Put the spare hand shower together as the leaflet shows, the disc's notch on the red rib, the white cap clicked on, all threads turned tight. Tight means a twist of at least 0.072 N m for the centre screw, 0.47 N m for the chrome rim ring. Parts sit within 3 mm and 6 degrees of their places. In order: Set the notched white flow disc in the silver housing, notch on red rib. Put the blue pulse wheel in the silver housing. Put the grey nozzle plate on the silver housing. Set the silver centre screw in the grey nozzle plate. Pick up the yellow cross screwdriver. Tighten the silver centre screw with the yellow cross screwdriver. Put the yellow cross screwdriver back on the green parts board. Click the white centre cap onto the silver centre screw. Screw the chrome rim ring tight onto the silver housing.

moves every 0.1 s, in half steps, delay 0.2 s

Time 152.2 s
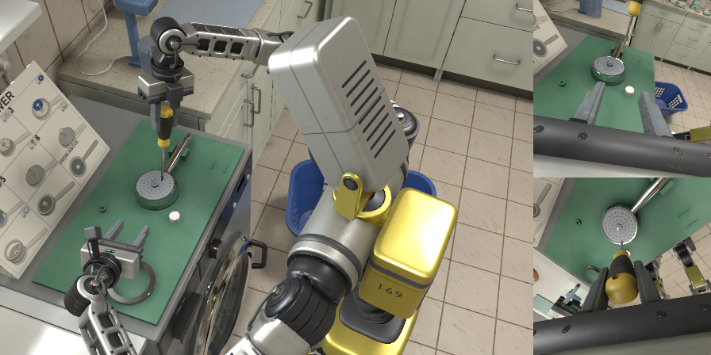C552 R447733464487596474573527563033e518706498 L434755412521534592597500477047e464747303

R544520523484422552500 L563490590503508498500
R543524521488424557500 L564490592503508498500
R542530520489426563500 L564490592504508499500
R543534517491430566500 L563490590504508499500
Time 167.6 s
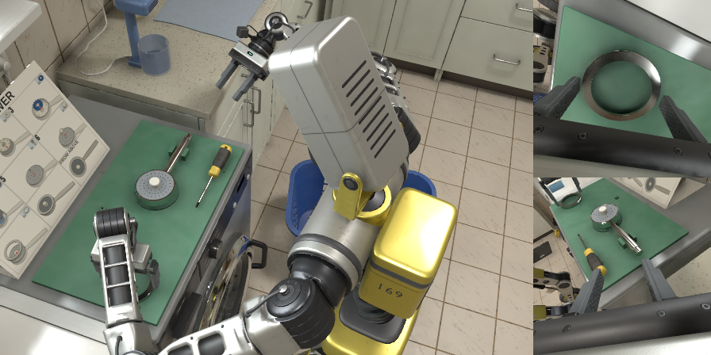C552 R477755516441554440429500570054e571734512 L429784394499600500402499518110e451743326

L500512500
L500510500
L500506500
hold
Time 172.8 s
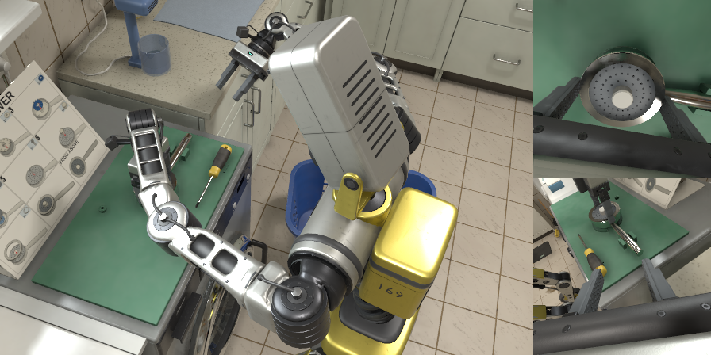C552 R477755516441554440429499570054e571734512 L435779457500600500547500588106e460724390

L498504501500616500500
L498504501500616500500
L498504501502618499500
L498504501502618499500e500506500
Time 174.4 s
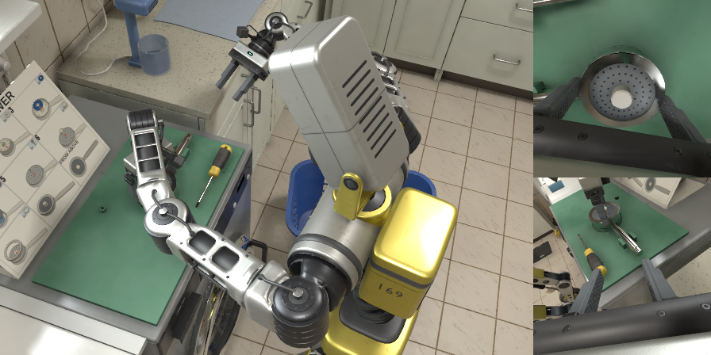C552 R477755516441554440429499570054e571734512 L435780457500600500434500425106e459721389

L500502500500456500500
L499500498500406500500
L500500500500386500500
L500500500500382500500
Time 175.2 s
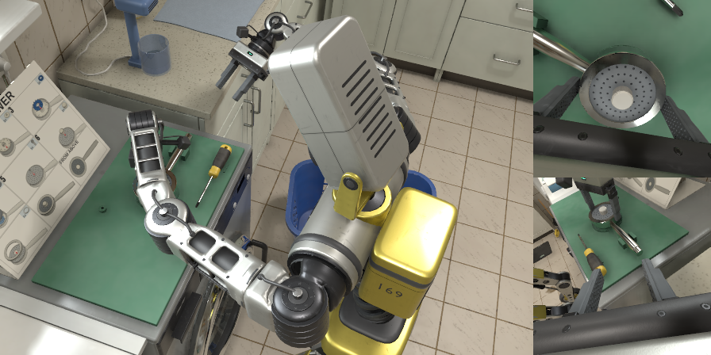C552 R477755516441554440429500570054e571734512 L435780457500600500511500401110e459722389

L500500500500382500500
L500500500500382500500
L500500500500382500500
L500500500500384500500
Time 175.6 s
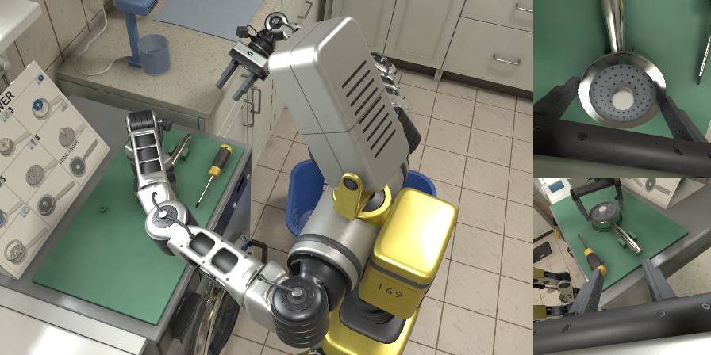C552 R477755516441554440429500570054e571734512 L435780457500600500585500447110e459723389

L500500500500384500500
L500500500500382500500
L500500500500382500500
L500500500500390500486
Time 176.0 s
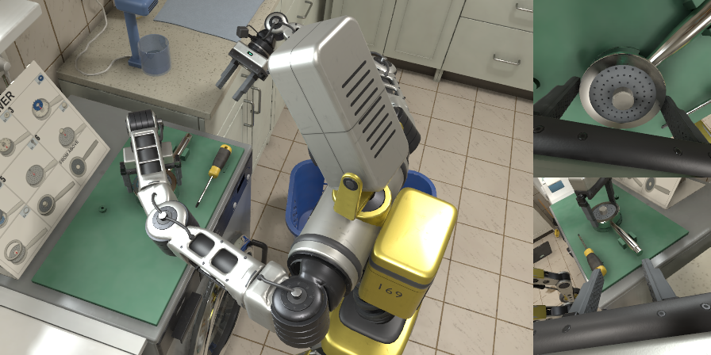C552 R477755516441554440429500570054e571734512 L435780457500600500595500533110e459724389

L500500500500432500500
L500500500500476500500
hold
R499502498500500500460 L500500500500508500500
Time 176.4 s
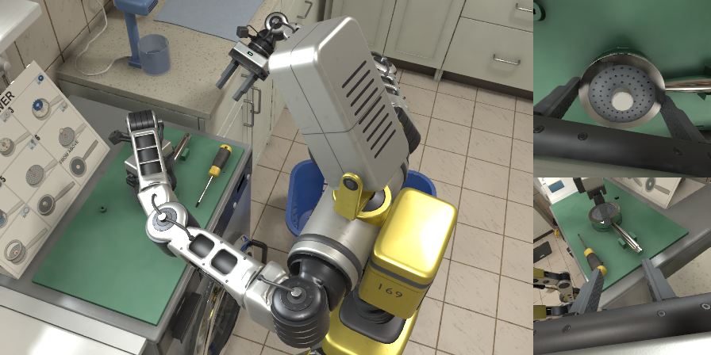C552 R477755516441554440429500570054e571734512 L435780457500600500557500582107e460724389

R488506489502502499460 L500500500500550500500
R474514476501504497461 L500500500500594500500
R456524460501504497500 L500500500500614500500
R441532448502506499500 L500500500500618500500e501502502
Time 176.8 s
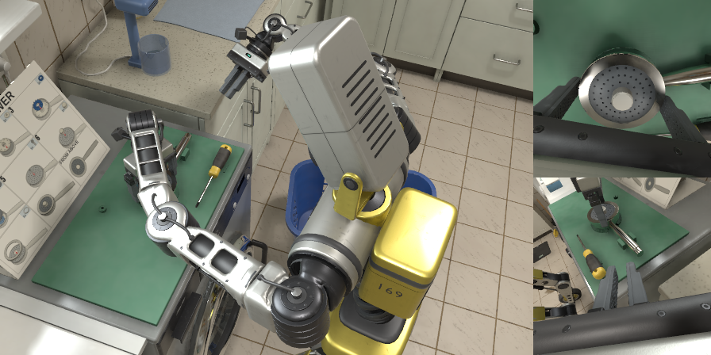C552 R475756514440554441429500571000e571734512 L435780457500600500575500566107e459724389

R433534439502508499500 L499500498500618500500
R431536438501508497500 L499500498500618500500
R430536436503508498500 L499500498500618500500
R431538438503508498500 L499500498500618500500
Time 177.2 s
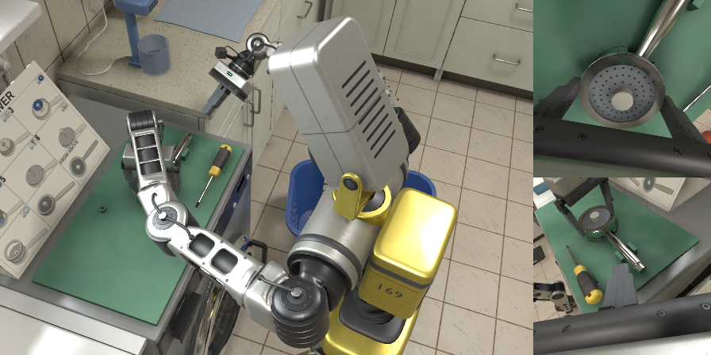C552 R462763503439556444433500574000e565739511 L435780458500600500599500483107e459724389

R440542446502508499500 L499500498500618500500
R450546459 L499500498500618500500
R470540474 L497500499500618500500
R484530487 L497500499500618500500
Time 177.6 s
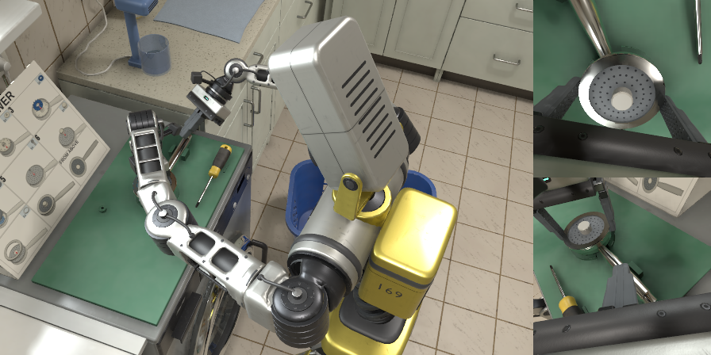C552 R448772490437558448437500578000e555744507 L435780457500600500548500412107e459723389

R494522494 L498500501500616500500
R496518498 L498500501500616500500
R500516500 L498500501502618499500
R500516500 L500500500502610499500
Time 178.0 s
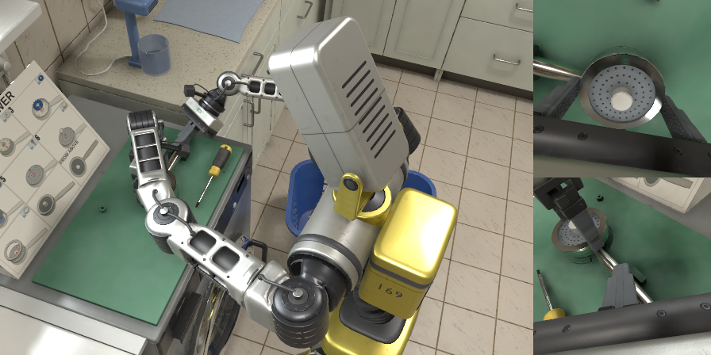C552 R445778487437558448437500578000e551748505 L435780457500600499462500407107e459722390

L500500500503568501500
L500500500500524500500
hold
hold
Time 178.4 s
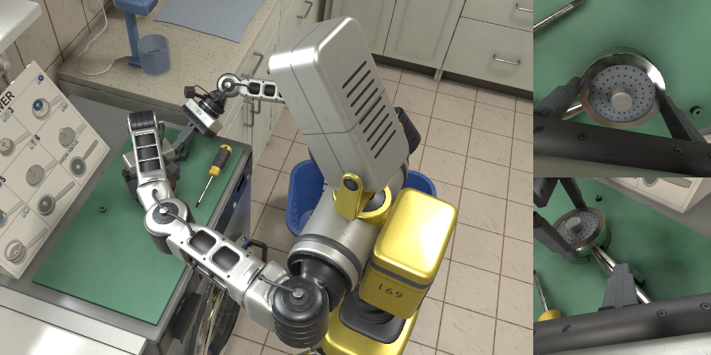C552 R444779488436556448437499578000e551749504 L435780457500600500415500447107e459721389

L498500501500500500510
hold
L500500500500492500500
L500500500500450500500
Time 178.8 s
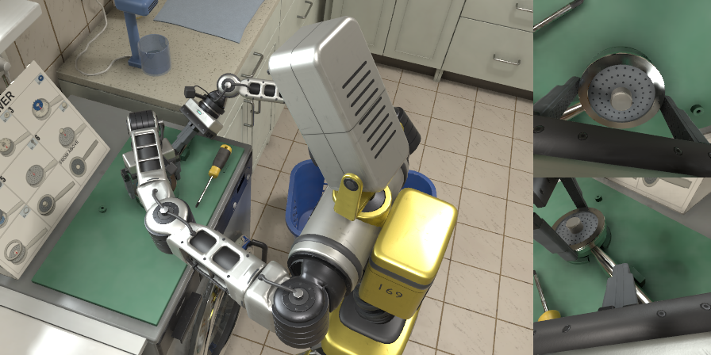C552 R444779488435556448437499578000e551749504 L435780457500600500414500448110e459721389

L500500500500406500500
L501502502499388498500
L501502502502386499500
L498500501500384500500e502508496
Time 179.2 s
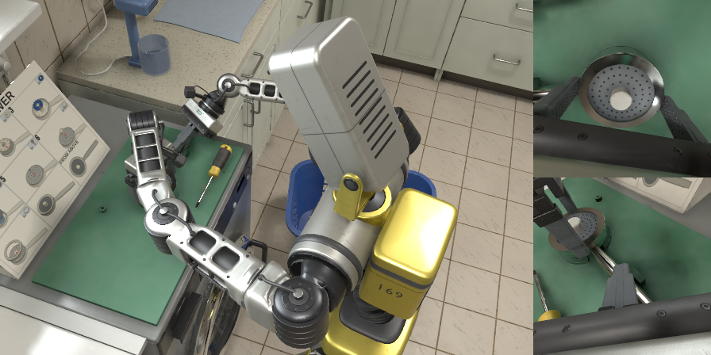C552 R444779488435556448437499578000e551749504 L435780457500600500448500415110e459721389

L497500499500384500500
L500502500500384500500
L498500501500384500500
L498500501500384500500
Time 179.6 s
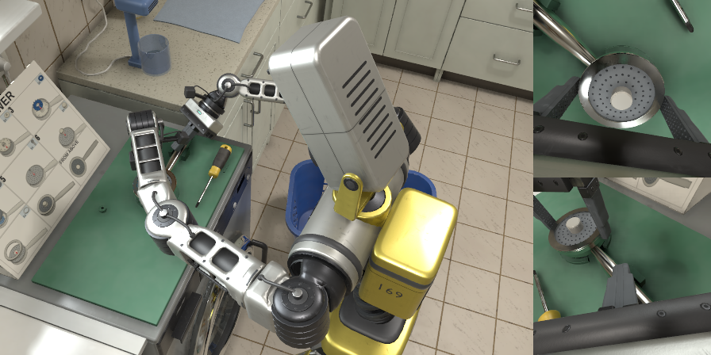C552 R444779488435556448437499578000e551749504 L435780457500600500532500405110e459723389

L501502502500384500500
L500502500500384500500
L500500500500384500500
L500500500500384500500
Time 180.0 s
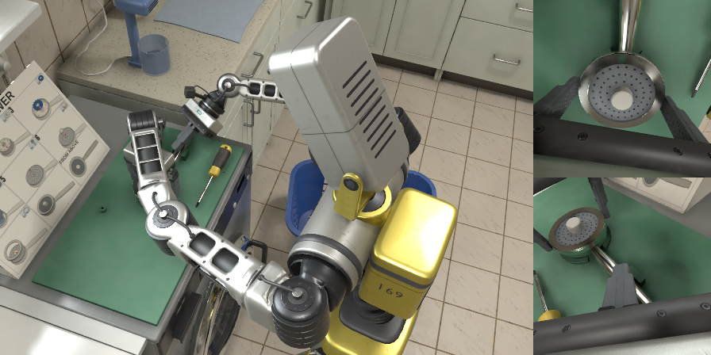C552 R444779488435556448437499578000e551749504 L435780457500600500593500464110e459723389

L498502501500384500500
L498502501500384500500e504510502
L501500502500384500500
L500500500500384500500
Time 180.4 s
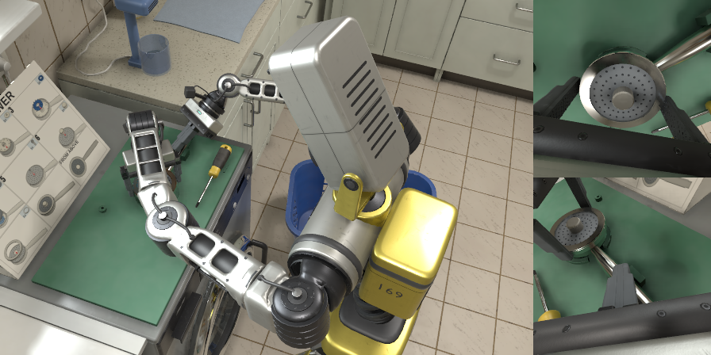C552 R444779488435556448437499578000e551749504 L435780457500600500587500550110e459724389

L500502500500384500500
L498502501500384500500
L498500501499384498500
L500500500499384498500
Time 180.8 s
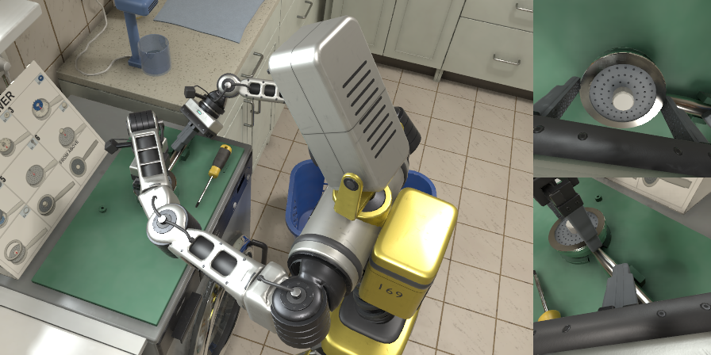C552 R444779488435556448437499578000e551748504 L435780457500600500517500599110e460726389

L500500500500384500500
L500500500500384500500
L500502500500392500486
L499502503498434501500
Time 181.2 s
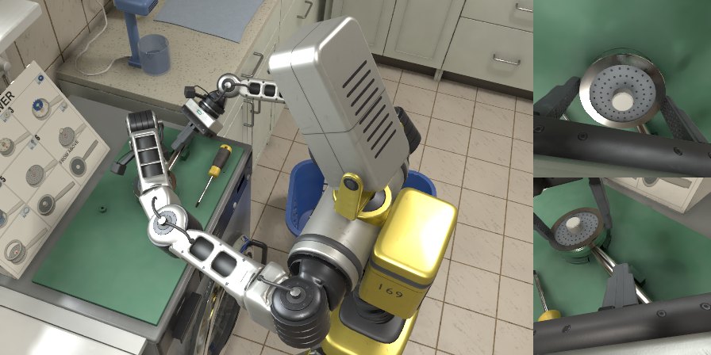C552 R444779488435556448437499578000e551748504 L435780457500600500435500576110e460726389

L499502503499478498500
L499502503500496500500
L498502501500508500500
L498502501500548500500
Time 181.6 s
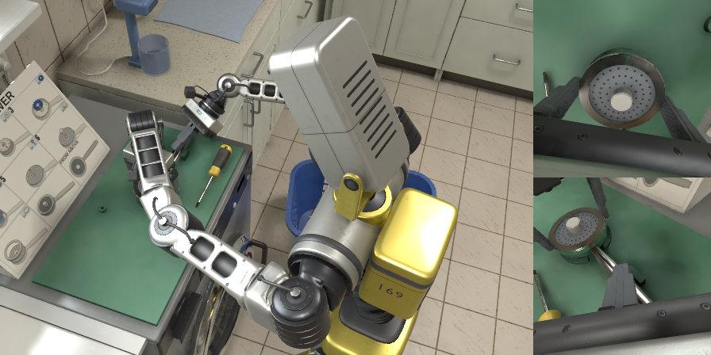C552 R444779487435556448437499578000e551748504 L435780457500600500410500543106e461727390

L499502503500588500500
L499502503500606500500e502502503
L501502502500610500500
L500502500500612500500
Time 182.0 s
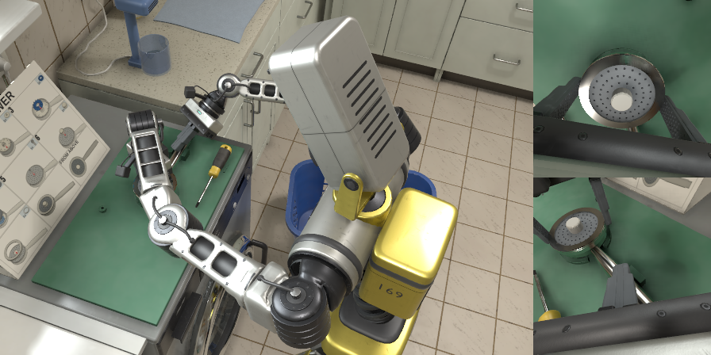C552 R444779487435556448437499578000e551748504 L435780457500600500437500578106e460726390

L500504500500612500500
L500504500500610500500
L500504500500610500500
L500504500500610500500
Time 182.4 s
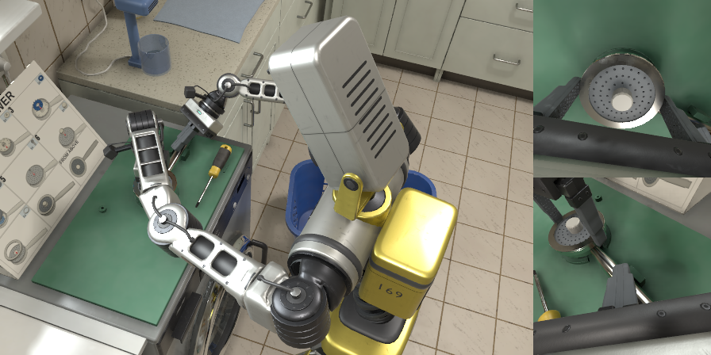C552 R444779488435556448437499578000e551749504 L435780457500600500517500599106e460726390

L500504500500610500500
L500504500500610500500
L499504498500612500500
L499506498500612500500
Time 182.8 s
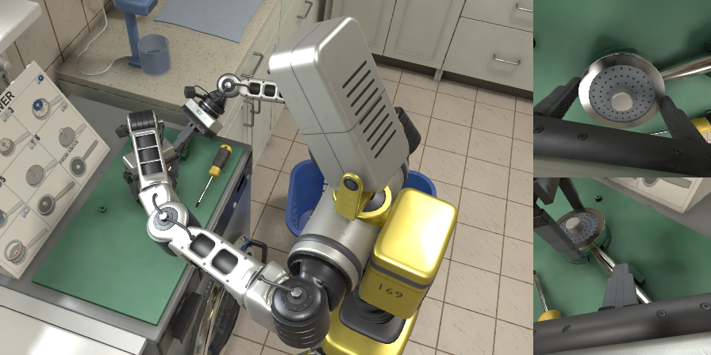C552 R444779488435556448437499578000e551749504 L435780458500600500584500554106e460725390

L499506498500610500500
L499506498500610500500
L499506498500604500500
L499506498500578500500
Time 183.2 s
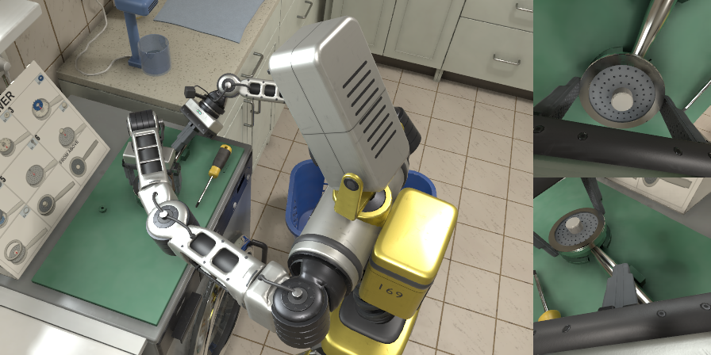C552 R444779488435556448437499578000e551749504 L435781458500600500596500473106e460724390

L497506499500550500500
L497506499500536500500
L497506499500534500500
L497506499500534500500
